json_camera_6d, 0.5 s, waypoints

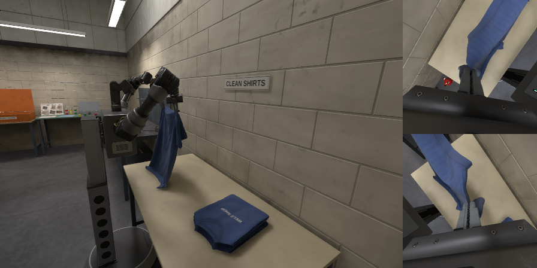R -179 -163 1303, 5 82 57, 99 -11 8, 3. L -324 -228 1555, 32 94 10, -63 29 -72, 4. Base. Camera 722, 2 -97 -24
{"right": {"position": [-0.179, -0.163, 1.303], "rotation": [-0.132, -0.562, 0.817, 0.990, -0.112, 0.083], "gripper": 0.003}, "left": {"position": [-0.324, -0.228, 1.555], "rotation": [0.706, -0.166, -0.688, -0.631, 0.293, -0.718], "gripper": 0.004}, "base": [0.000, 0.000, 0.000]}

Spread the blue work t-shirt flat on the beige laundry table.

{"right": {"position": [-0.178, -0.214, 1.291], "rotation": [-0.133, -0.562, 0.817, 0.990, -0.113, 0.083], "gripper": 0.005}, "left": {"position": [-0.324, -0.279, 1.543], "rotation": [0.707, -0.167, -0.688, -0.630, 0.294, -0.719], "gripper": 0.006}, "base": [0.000, 0.000, 0.000]}
